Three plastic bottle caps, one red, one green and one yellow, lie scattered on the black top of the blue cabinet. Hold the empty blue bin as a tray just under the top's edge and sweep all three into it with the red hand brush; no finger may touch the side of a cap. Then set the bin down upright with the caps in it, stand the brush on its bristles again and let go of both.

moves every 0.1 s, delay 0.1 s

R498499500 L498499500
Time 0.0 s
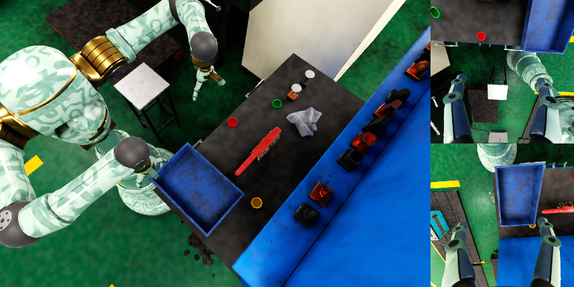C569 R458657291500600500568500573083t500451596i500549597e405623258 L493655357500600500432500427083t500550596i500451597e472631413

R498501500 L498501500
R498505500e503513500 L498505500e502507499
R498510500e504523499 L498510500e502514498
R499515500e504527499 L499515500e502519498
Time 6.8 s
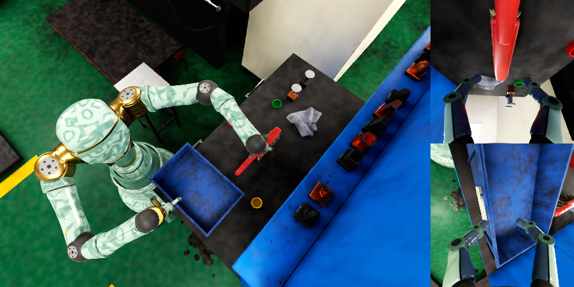C569 R465719278533587536559452564034t500478597i500522597e395705244 L547720338534586537427500568052t500532597i500469597e491682370

hold
R499501500 L498501501t500497500i500504500
R499507500 L499505502t500489499i500515498
R499515501 L501511503t500496500i500505500
R499524500 L503520504t500502500i500497500
R500529500t500503499i500496499 L503525505
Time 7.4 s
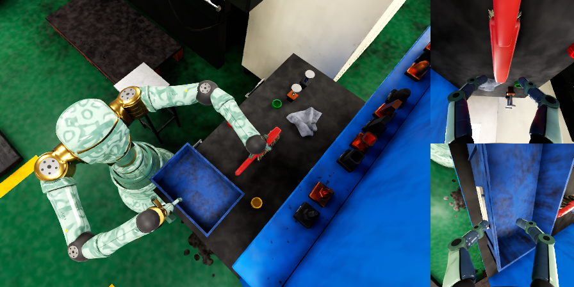C569 R465722278533587536559452564034t500478597i500522597e394707244 L548723338534586537427500568036t500525596i500478596e491683371

R500529500t500515495i500478492 L502524504
R499525500t500504499i500495499 L501520503
R498517500t500517494i500477490 L500513501
R498510500t500496502i500508503 L499506500
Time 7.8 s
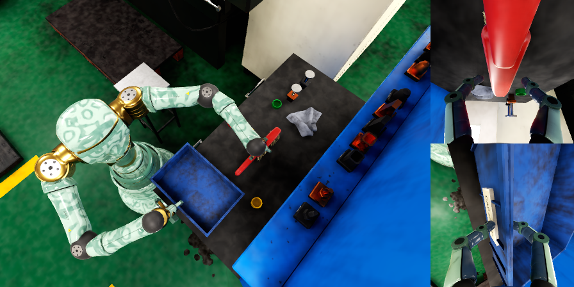C569 R466735278533587536559451564012t500487594i500510594e393713245 L550734340534586537427500568047t500530596i500472597e492688371

Rt500494503 L498501500
R499501500t500490504i500513505
Rt500496501i500506501
Rt500505500i500496500 Lt500491500i500510500
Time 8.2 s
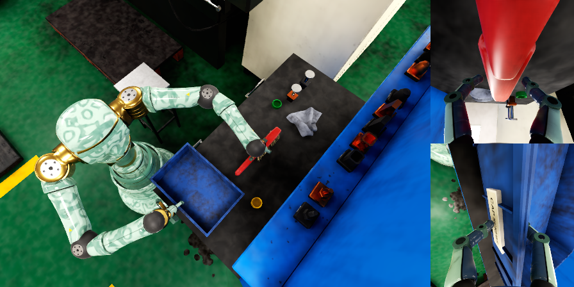C569 R466737278533587536559452564021t500483596i500516597e392714245 L550735340534586537427500568047t500530596i500471597e492688370

Lt500492499i500512499
Rt500505500 Lt500498500i500502500
Rt500505500i500495500 Lt500495500i500502500
Rt500505500i500495500 Lt500484496i500522493
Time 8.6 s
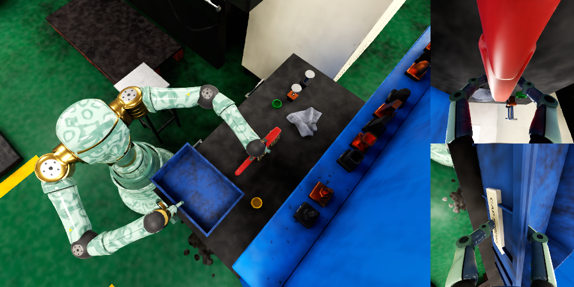C569 R466738278533587536559452564013t500488596i500512597e392714245 L550735340534586537427500568036t500524596i500477597e492688370

Rt500502500i500495500 Lt500470486i500540476
Rt500499500i500495500 Lt500464474i500545457
Ri500495500 Lt500465476i500544460
Rt500513494i500484491 Lt500466477i500544461
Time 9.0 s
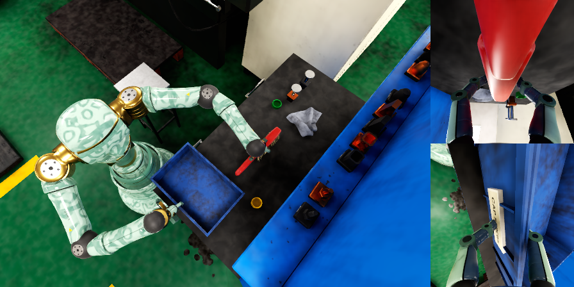C569 R466737278533587536559452564007t500490597i500508597e392714245 L550735340534586537427500568029t500520596i500480596e492688370

Rt500527482i500469472 Lt500467479i500544463
Rt500533469i500466453
Ri500466453 Lt500468480i500544464
Rt500530471
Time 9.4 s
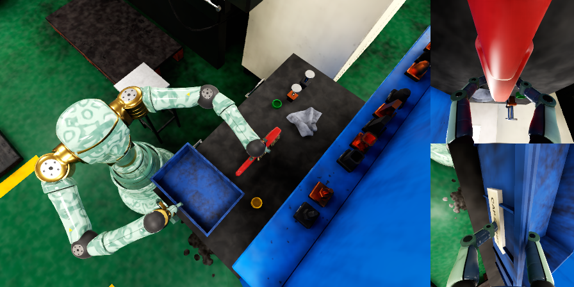C569 R466738278532588536559452564000t500494595i500503595e392714245 L550736340534586537427500568029t500519595i500479596e492688370

Rt500529473
Ri500466452
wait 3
R498494500 L498494500
R498490499 L498488501
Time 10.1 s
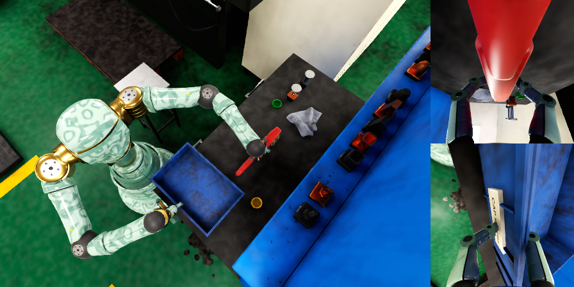C569 R466737278532588535560452564000t500495594i500504595e392714245 L550735340534586537427500568029t500519595i500479596e492688370

R495486493 L498479502500501500500
R492485484 L498474505500502500500
R487489471501500499500 L498476516500505500500t500468481i500543465
R483495461 L498483529500508500500
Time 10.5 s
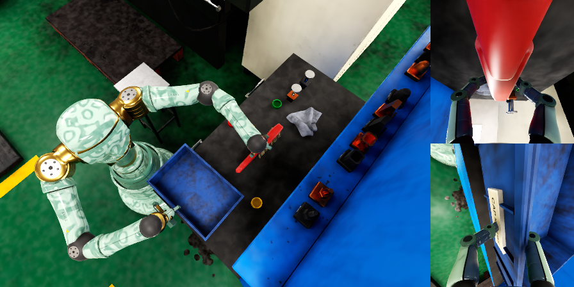C569 R464732273533588535559452564000t500495594i500504595e391712244 L550727342535587536429500570029t500519595i500479596e491686372

R481499456e479495493 L498490540500511500500e492497539
R481500454e480494494 L499496548500513500500
R481500453e483495495 L499498551500515500500
R481500454e487495496 L498499551500515500500
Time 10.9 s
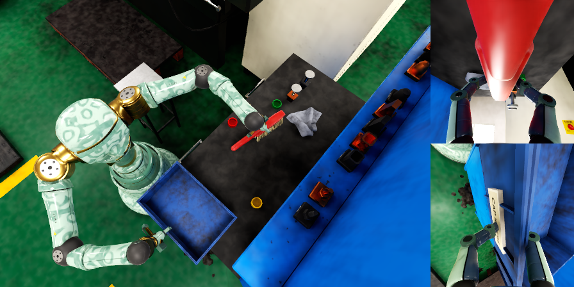C569 R456732253533587536559452564000t500495594i500504595e381710241 L550724360541587529442500581029t500519595i500479596e488685389

R481500454 L498498551500515500500
R480500453 L499498551500514500500
R480500453 L499498551500514500500
R481501455 L499498551500515500500
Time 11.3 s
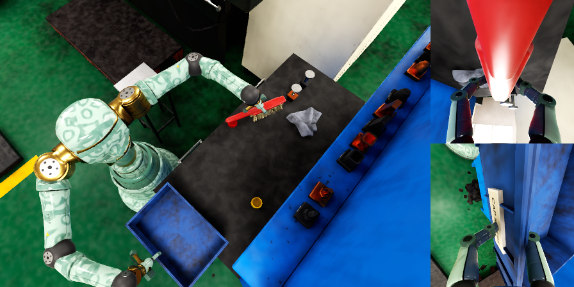C569 R448733233533587536559451564000t500495594i500504595e376707239 L550724382546587519461500592029t500519595i500479596e478690407

R484505461 L499498549500514499500
R487511468501500499500 L499498545500513499500
R492521481 L499498534500510500500
R497529493 L499498521500507500500
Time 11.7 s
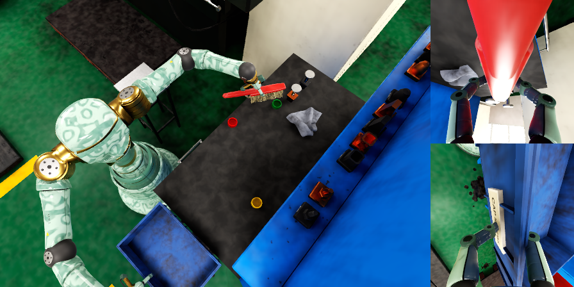C569 R443736217533587536559451564000t500495594i500504595e378706239 L550724402549587510480500598029t500519595i500479596e469694417

R500535500 L499498510
R501536502
R501536503
R501533503 L498498500
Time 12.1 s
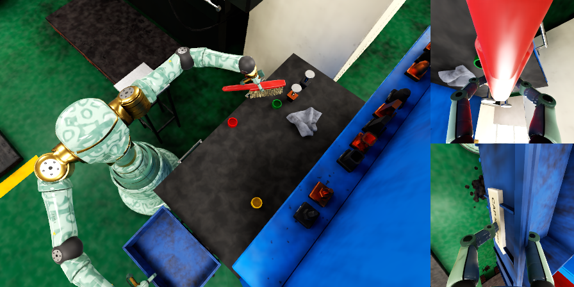C569 R443752216533587536559451564000t500495594i500504595e380712241 L550724406549587507485500599029t500519595i500479596e468695418

R500525503
R499515502t500529474i500466451
R499507501
hold
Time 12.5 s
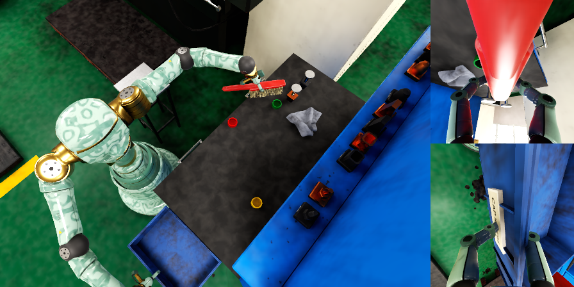C569 R444762217533587536559451564000t500495594i500504595e382716243 L550724406549587508485500599029t500519595i500479596e467695418

Lt500469482
hold
L499499500
L498503500
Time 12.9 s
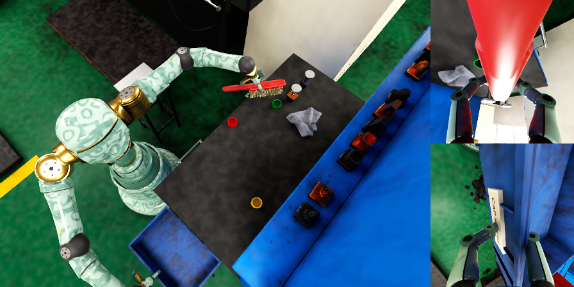C569 R444762217533587536559451564000t500495594i500504595e383716243 L550724406549587508485500599029t500519595i500479596e467695418

L498508499
R498498501 L498516498
L499521497
L499519492500501500500
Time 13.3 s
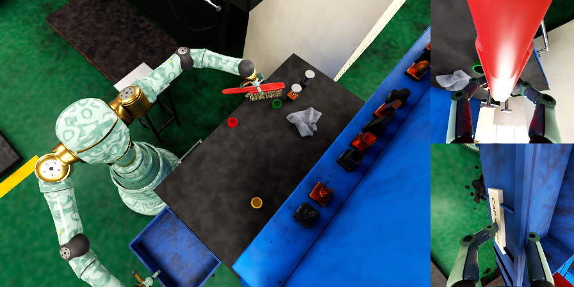C569 R444762217533587536559451564000t500495594i500504595e382716243 L550730406549587508485500599029t500519595i500479596e467695418

L501512485500502500500
L502505478500506500500
L503500474500511500500
L502498472500515500500
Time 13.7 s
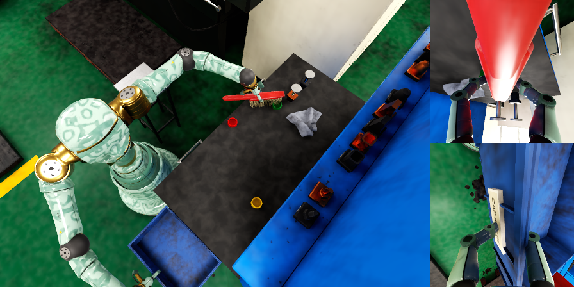C569 R444762217533587536559451564000t500495594i500504595e382716243 L552735397549587503494500600029t500519595i500479596e470694416

L501498472500517499500
L499498472500518499500
L497498472500518500500
L495497472500518500500
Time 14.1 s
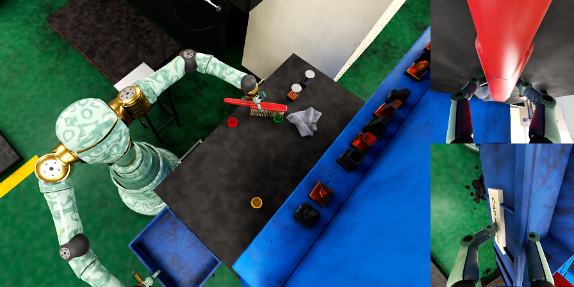C569 R444762217533587536559451564000t500495594i500504595e382716243 L552735386549587492517500599029t500519595i500479596e472694414

L494497472499518500500
Rt500528475i500467450 L493498474499518500500
L492498474500518500500
L490498473500518500500
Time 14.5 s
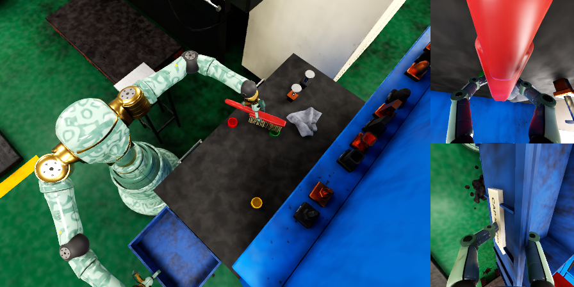C569 R444762217533587536559451564000t500495594i500504595e382716243 L550735374545587478543500590029t500519595i500479596e474693412

L489498473500517500500
L487498472500516499500
L484498471500514499500
L480498471500509500500
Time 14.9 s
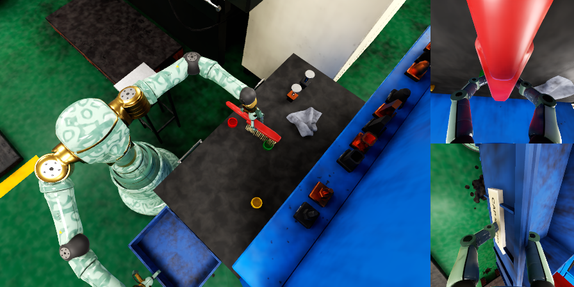C569 R444762217533587536559451564000t500495594i500504595e382716243 L546735361539586468564500577029t500519595i500479596e476692410

L477498470500504500500
L476498469
L476498469
Re503500501 L477498470e508494490
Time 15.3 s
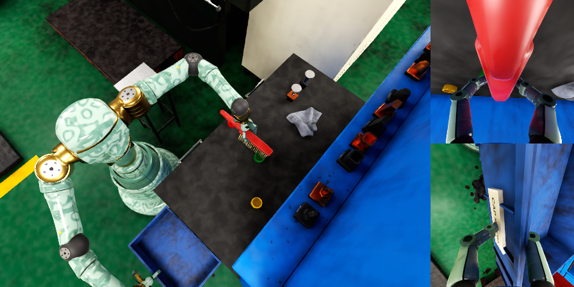C569 R444762217533587536559451564000t500495594i500504595e382716243 L537735348537587466568500573029t500519595i500479596e477692409

L477498470
L476497470
L475499469
L473499468
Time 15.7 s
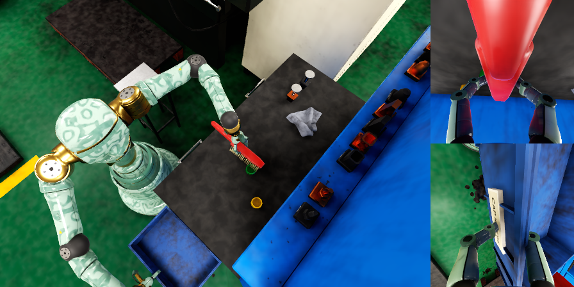C569 R444762217533587536559451564000t500495594i500504595e382717243 L526735333537587466568500573029t500519595i500479596e481689403

L470498468
L468498468
L468498468
L468498468e512491469
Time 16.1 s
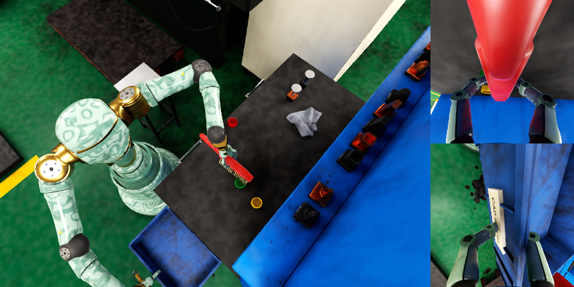C569 R444762217533587536559451564000t500495594i500504595e382717243 L515735320537586466568500573029t500519595i500479596e484688397

L468499469e511489468
L468499469
L468498468
L468498468
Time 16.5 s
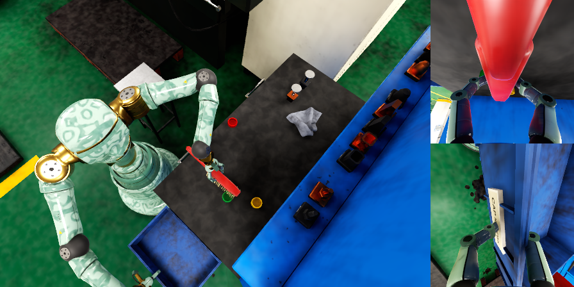C569 R444762217533587536559451564000t500495594i500504595e382717243 L501735306537586466568500573029t500519595i500479596e489684384

L468499468
L468498468
L468498468t500469483i500542464e499495456
L469499469e495496454
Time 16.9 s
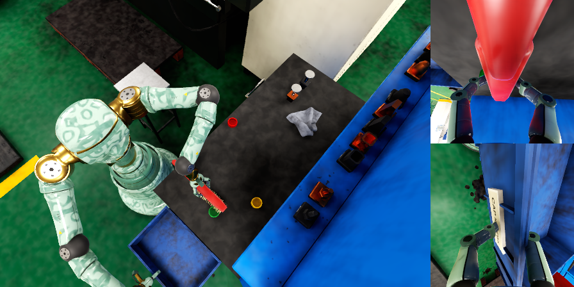C569 R444762217533587536559451564000t500495594i500504595e382717243 L488735291537586466568500573029t500519595i500479596e491682367

L470499470e493498457
L473498473e491500461
L476498477e490500466
L478499480e490500471
